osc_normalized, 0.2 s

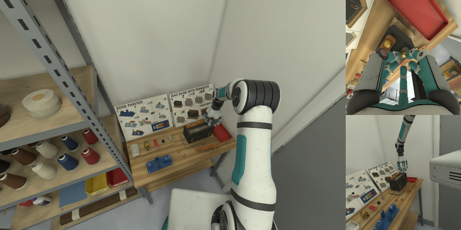R 662 -3 189, 0 0 -100, -98 -22 0, 28, tips 0 -22 146, 21 -7 147, 13 17 147, -13 18 147, -20 -7 147. Base. Camera 22 196 953, 66 8 -75, 12 -99 0

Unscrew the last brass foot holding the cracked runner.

[0.022, -0.020, -0.084, 0.001, 0.004, -0.007, 0.65, 0.000, 0.000, 0.000, 0.000, 0.000, 0.000, 0.000, 0.000, 0.000, 0.000, 0.000, 0.000, 0.000, 0.000, 0.000, 0.000, 0.000, 0.000]
